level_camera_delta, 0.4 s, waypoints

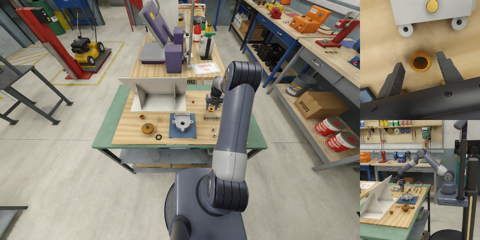R 232 669 586, 0 100 -1, 100 0 0, 56. Base. Head 0 54. Camera 714, 0 81 58, 100 0 0

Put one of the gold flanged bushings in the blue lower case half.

R501500500501500500460 B500500500
